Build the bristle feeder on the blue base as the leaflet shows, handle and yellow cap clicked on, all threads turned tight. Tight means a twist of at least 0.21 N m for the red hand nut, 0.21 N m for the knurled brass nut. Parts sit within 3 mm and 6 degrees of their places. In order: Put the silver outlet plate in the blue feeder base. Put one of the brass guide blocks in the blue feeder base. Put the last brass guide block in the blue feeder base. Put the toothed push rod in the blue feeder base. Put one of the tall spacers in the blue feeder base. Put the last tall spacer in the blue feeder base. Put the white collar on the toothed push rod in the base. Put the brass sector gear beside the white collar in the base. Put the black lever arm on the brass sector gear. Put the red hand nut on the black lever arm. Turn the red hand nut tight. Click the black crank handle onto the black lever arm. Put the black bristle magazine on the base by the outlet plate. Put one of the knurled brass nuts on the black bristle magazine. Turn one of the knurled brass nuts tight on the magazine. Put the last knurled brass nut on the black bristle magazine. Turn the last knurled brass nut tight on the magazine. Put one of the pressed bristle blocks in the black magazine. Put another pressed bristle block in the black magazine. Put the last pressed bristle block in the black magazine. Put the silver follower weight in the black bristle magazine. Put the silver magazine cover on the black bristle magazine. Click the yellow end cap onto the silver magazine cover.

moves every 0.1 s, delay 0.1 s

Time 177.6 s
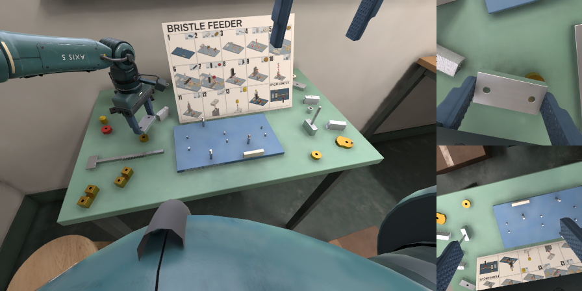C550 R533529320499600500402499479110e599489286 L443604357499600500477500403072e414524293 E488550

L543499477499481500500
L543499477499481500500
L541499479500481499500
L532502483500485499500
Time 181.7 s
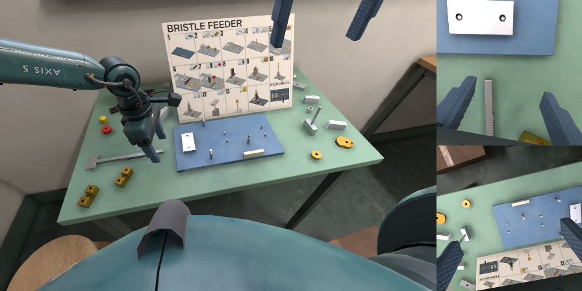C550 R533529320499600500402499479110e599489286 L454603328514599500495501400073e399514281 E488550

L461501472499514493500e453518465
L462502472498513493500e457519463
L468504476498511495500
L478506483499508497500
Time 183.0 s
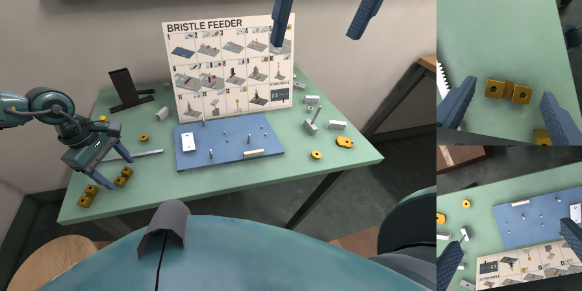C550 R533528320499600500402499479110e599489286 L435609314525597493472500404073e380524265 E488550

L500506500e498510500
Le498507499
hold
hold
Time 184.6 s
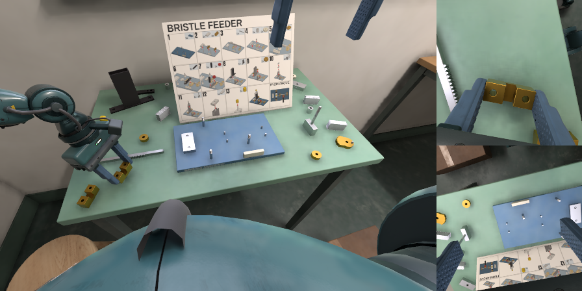C550 R533528320499600500402499479110e599489286 L437606316525597494474500403052e379525265 E488550

L544492523500491500500e529493532
L548496525500490500500e534494534
L548496525500490500500e536496532
L548496525500490499500e537497529
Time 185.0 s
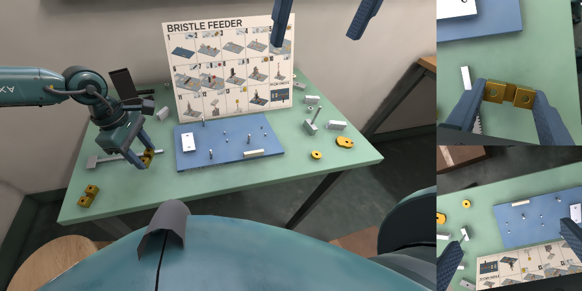C550 R533529320500600500402499479110e599489286 L454602324525597497486500401052e390522277 E488550

L548496525501490499500
L548496525501490500500
L548496525500490500500
L548496525500489500500
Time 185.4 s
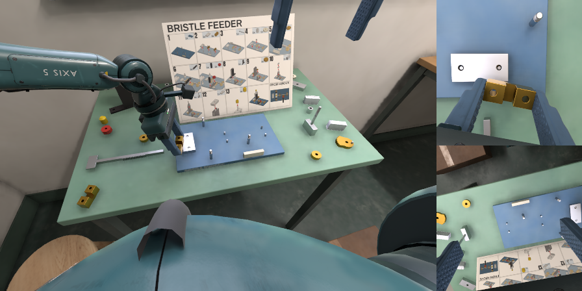C550 R533529320500600500402499479110e599489286 L476601336525597501502500400052e411522291 E488550

L547497524501489499500
L544498523501491500500
L539500520500492500500
L527508514500494500500
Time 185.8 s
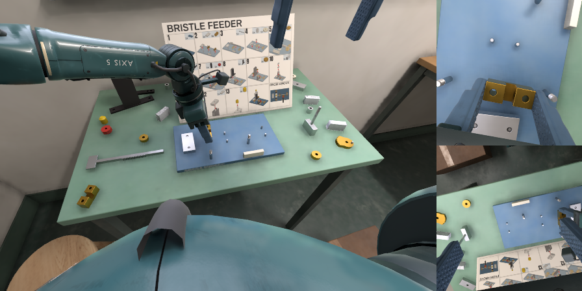C550 R533529320500600500402499479110e599489286 L493600345525597504515500401052e425524296 E488550

L515515508
L505512504501499500500
L501505502
hold
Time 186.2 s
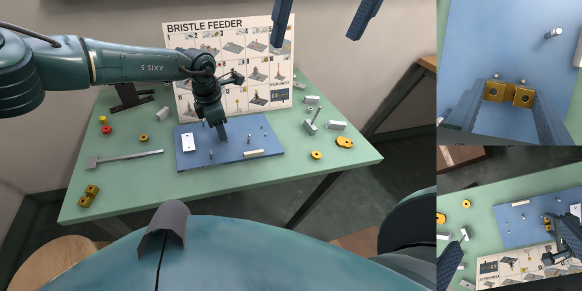C550 R533529320500600500402499479110e599489286 L502604349525597505520500402052e434529298 E488550

hold
hold
L503499500
L507499501499499499500
L508500501
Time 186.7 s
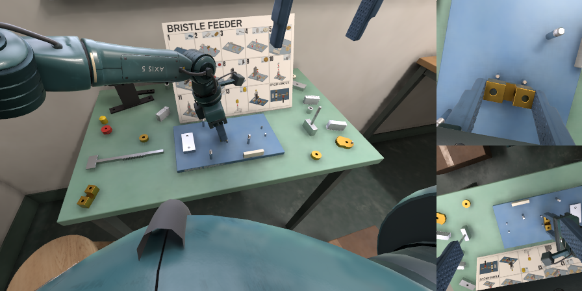C550 R533529320499600500402499479110e599489286 L502604349525597506521501402052e435529299 E488550

L506501501
L503502501
L501502501
L500504500
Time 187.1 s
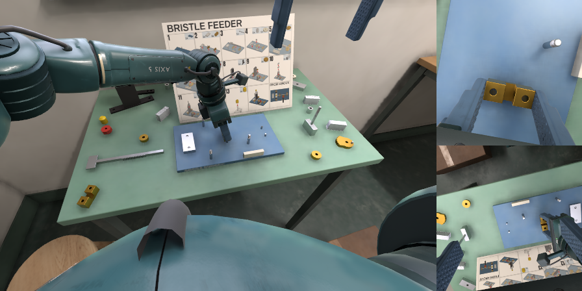C550 R533529320499600500402499479110e599489286 L504604350525597505521500402052e437530299 E488550

L500506500
L500506500
L500505500
L500504500
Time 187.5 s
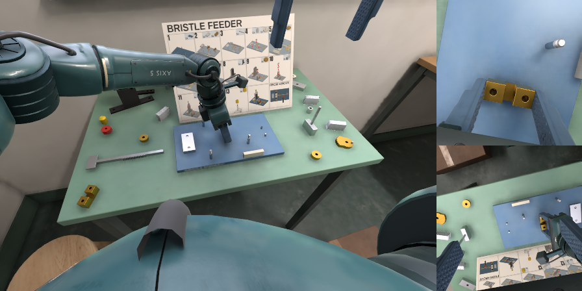C550 R533529320499600500402499479110e599489286 L504607350526597505521500402052e437531299 E488550

L500504500
L500503500
hold
hold
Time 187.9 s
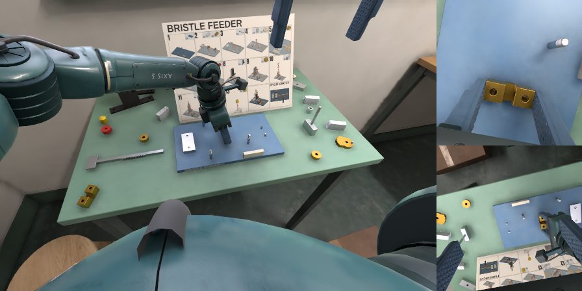C550 R533529320499600500402499479110e599489286 L504608350525597506521500402052e438532299 E488550

L500501500500500500512
hold
hold
hold
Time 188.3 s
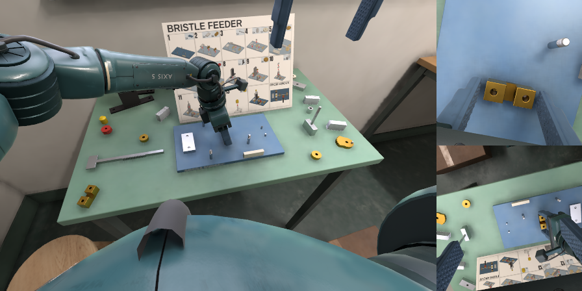C550 R533529320499600500402499479110e599489286 L504608350525597506521500402064e438532299 E488550

L500494500e501492499
L500483500e500487499
L495472498
L487466493500501498500
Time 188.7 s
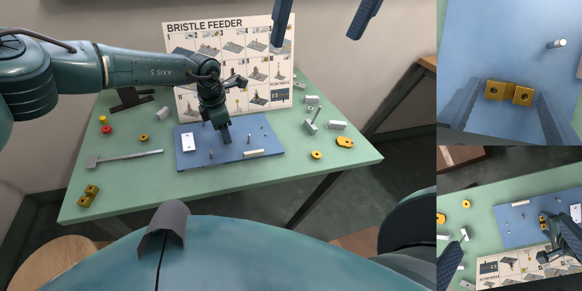C550 R533529320499600500402499479110e599489286 L504605350525597506521500402064e438529299 E488550

L476471487501503496508
L466485481501504494500
L458498477501505493500
L454504474501505492500
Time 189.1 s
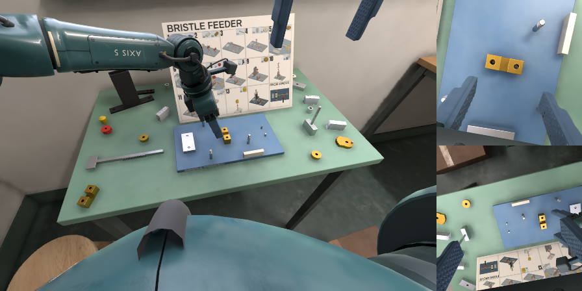C550 R533529320499600500402499479110e599489286 L496595345530595506518500402072e423522296 E488550

L453505473501506491500
L453505473501506492500e444509469
L453505473500505492500e449511466
L453505473500505492500e452514462
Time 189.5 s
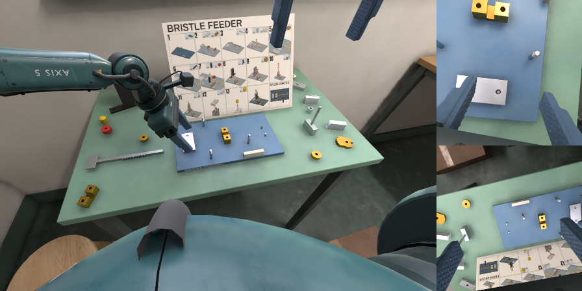C550 R533529320499600500402499479110e599489286 L476596334542591505510501401072e399524285 E488550

L452506473500506492500e456517459
L452506473500506492500e462517458
L453506473500505492500
L453506473499505492500
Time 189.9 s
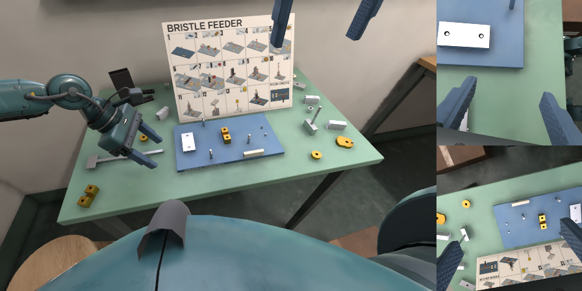C550 R533529320499600500402499479110e599489286 L457599322552585502503501400072e380531268 E488550

L452506473499506492500
L452505474499506492500
L453505473499505492500
L454505473499505492500
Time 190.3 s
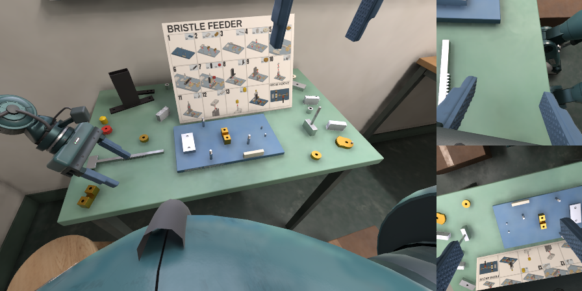C550 R533529320499600500402499479110e599490286 L437601311562578497495500400072e369537249 E488550

L460506477499505493500
L471508483500504495500
L483507491
L493504496499501499500
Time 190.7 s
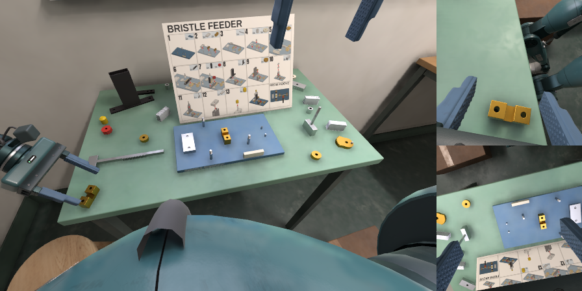C550 R533529320499600500402499479110e599490286 L420604301570571492488501401072e366541235 E488550

hold
hold
hold
L500507500501500501500
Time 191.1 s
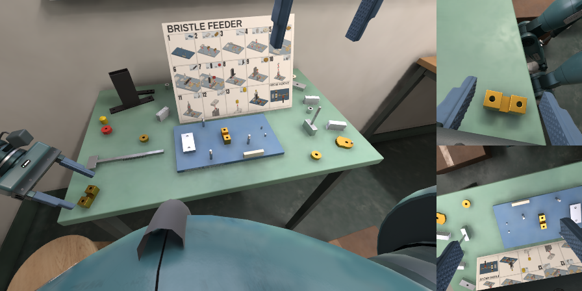C550 R533529320499600500402499479110e599490286 L419605300570571491488500401072e366541236 E488550

L500513500e500499503
L500516500
L500513501
L501510500
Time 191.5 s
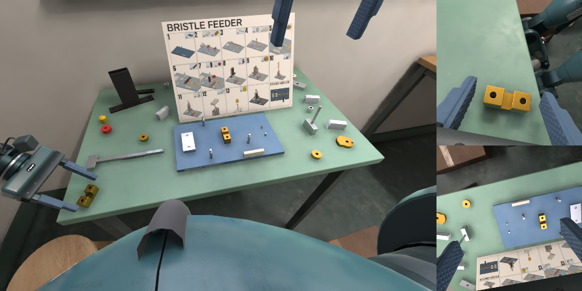C550 R533528320499600500402499479110e599489286 L419609300570571492488501401072e366540237 E488550

L500506500
hold
hold
L500500500500500500460
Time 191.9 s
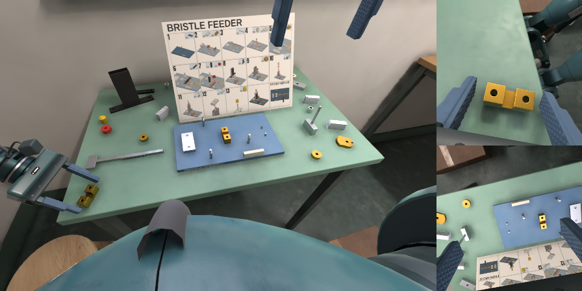C550 R533528320499600500402499479110e599489286 L419611300570571492488501401072e366541238 E488550

L500500500500500500460
L500500500500500500460
L500500500500500500460
L500500500500500500460
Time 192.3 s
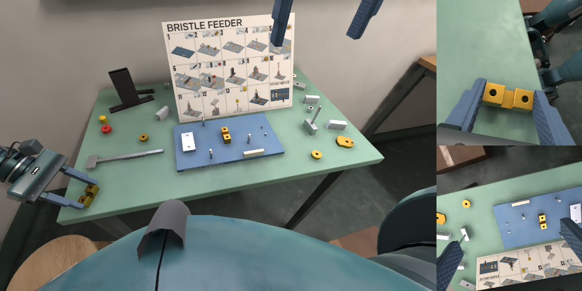C550 R533528320499600500402499479110e599489286 L419611300570571492488501401052e366541238 E488550

L500500500500500500490
L500498500500500500490
L501491500500500500490
L504483502
L515483507500499500500
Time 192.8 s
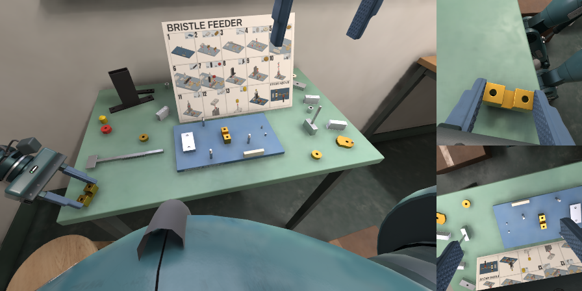C550 R533528320499600500402499479110e599489286 L419609300570571492488501401052e366541237 E488550

L528487514500498500500
L540491520500497500500
L547491523500496500500
L551490524500495499500e511494534
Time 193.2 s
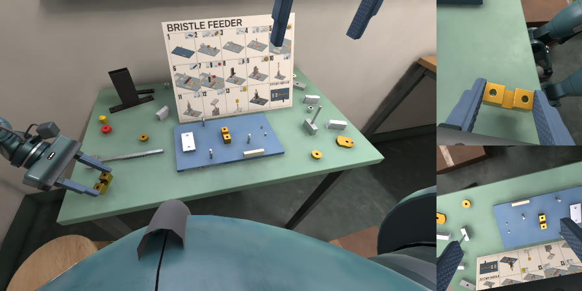C550 R533528320499600500402499479110e599489286 L432604307570572494491501400052e367540242 E488550

L551490524500495499500
L550490525500495500500
L550491524500496500500
L550490525501496499500
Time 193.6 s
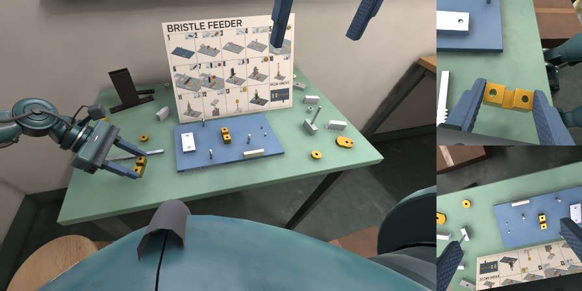C550 R533529320500600500402499479110e599489286 L453600317570571498498500400052e373538257 E488550

L550490525501495499500
L550490525500495500500e529490537
L550491525500495500500e532488536
L550491524500495500500
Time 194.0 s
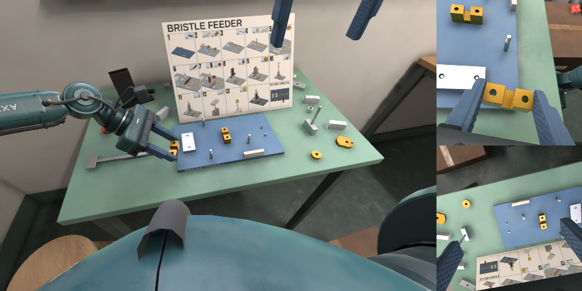C550 R533528320500600500402500479110e599489286 L474596327570571503504500400052e383536272 E488550

L549491524500495500500
L549490525501496500500
L549491525501496500500
L550491525500495499500
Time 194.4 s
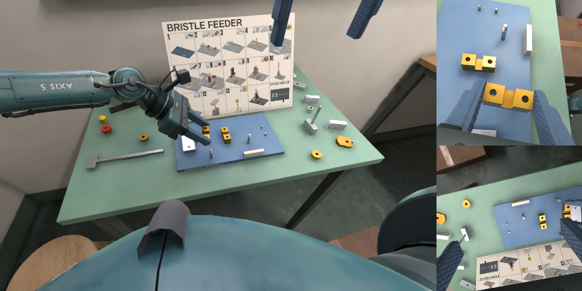C550 R533528320500600500402499479110e599489286 L494593337570571507510501400052e399532286 E488550

L549491525500495499500
L548491524501496500500
L545493523501496500500e546497515
L540499521500496500500e543500511
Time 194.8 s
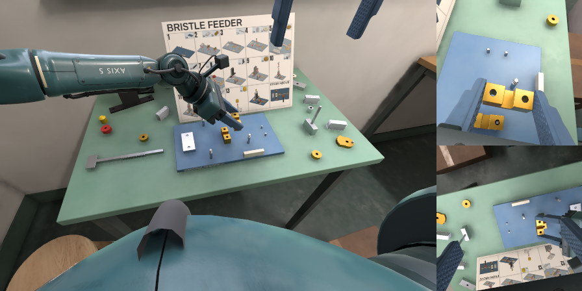C550 R533528320500600500402499479110e599489286 L515589347569571511515501401052e417531295 E488550

L533507518500496500500
L526518514
L519526511501498500500
L511530507
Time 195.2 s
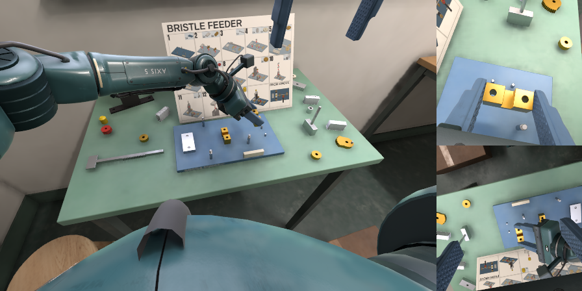C550 R533529320500600500402499479110e599489286 L528594354569571514520500402052e434534299 E488550

L505528503
L501518501
hold
hold
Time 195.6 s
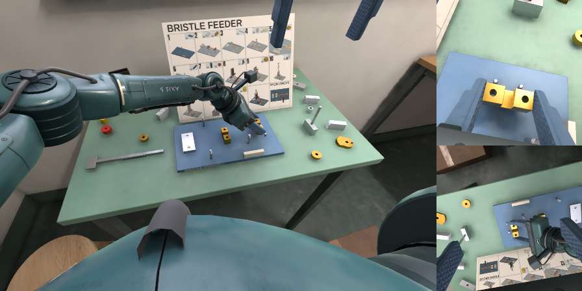C550 R533529320499600500402499479110e599489286 L530603355569571515521501402052e439542299 E488550

hold
hold
L505499501
L510499503
L513500503500499500500
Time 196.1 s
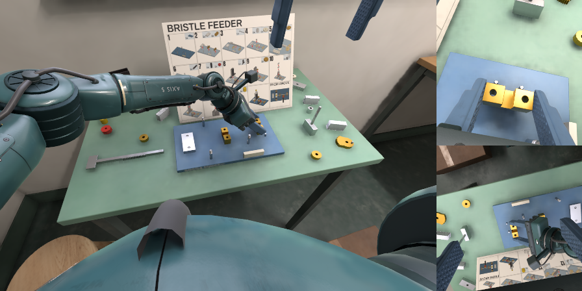C550 R533529320499600500402499479110e599489286 L532603356569571515520501402052e440542299 E488550

L512500502500499500500
L508501502
L505502501
L502502501
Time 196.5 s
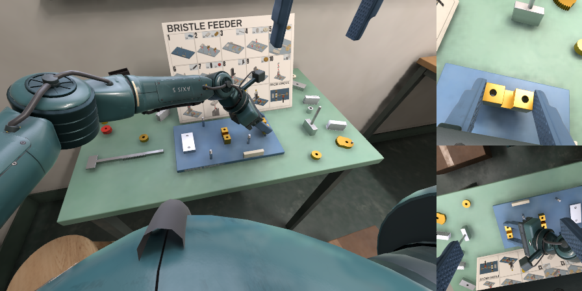C550 R533529320499600500402499479110e599489286 L536604357568571516521501402052e445544299 E488550

L502503500
L500505500
L500507500
L499506500
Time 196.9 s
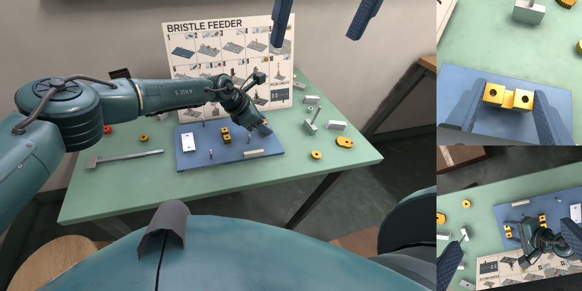C550 R533529320499600500402499479110e599489286 L536605357568571515521501402052e446545299 E488550

L500505500
L500505500
L500504500
L500502500
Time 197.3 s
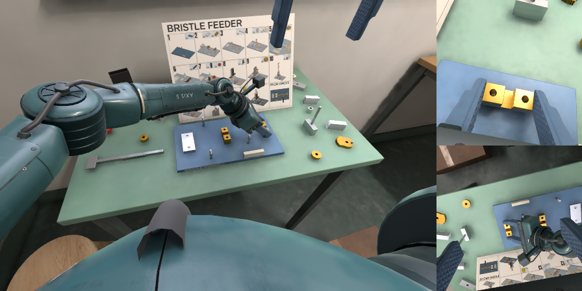C550 R533529320499600500402499479110e599489286 L536608357568571515521501402052e446547299 E488550

hold
hold
L500501500499500500512
hold
hold
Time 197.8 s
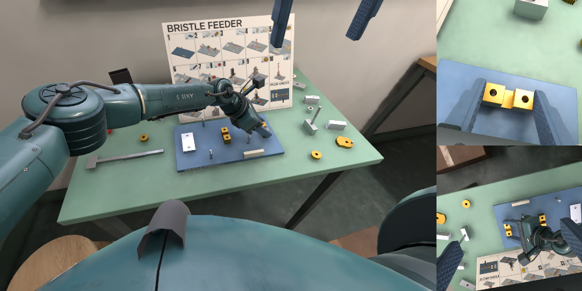C550 R533529320499600500402499479110e599489286 L536608357568571515521501402057e447547299 E488550

L500500500
L500494500
L500482500
L494471499500500501500
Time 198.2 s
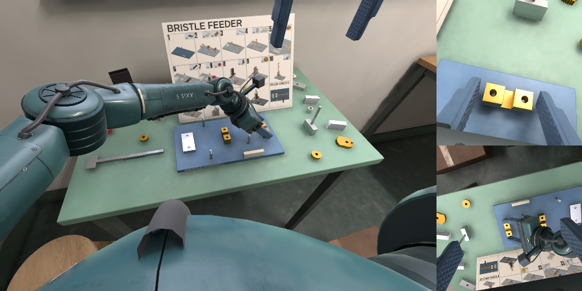C550 R533529320499600500402499479110e599489286 L536606357568571515521500402064e447547299 E488550

L484467496500500504500
L471474493499500507468
L457489490498500509500
L447502488497501510500e466475495
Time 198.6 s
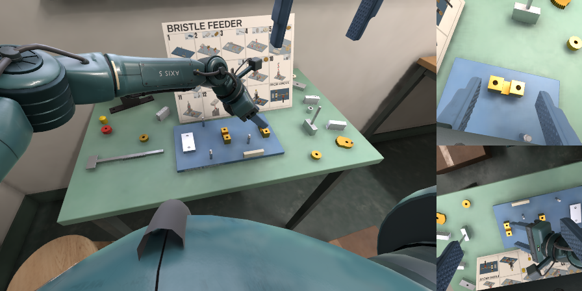C550 R533529320499600500402499479110e599489286 L528595355563576515522501402058e440535299 E488550

L443507487497501512500e467477493
L443509487497500512500e470480492
L442510487497500512500
L441510487497501513500
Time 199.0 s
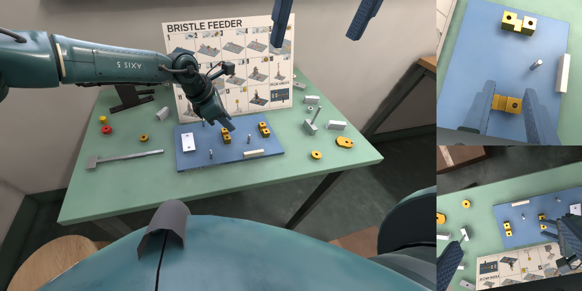C550 R533529320499600500402499479110e599489286 L505598349551585512522501402032e426525297 E488550

L441508487497501513500
L442509486497500513500
L441509486497500512500
L441508487497500512500e479487487
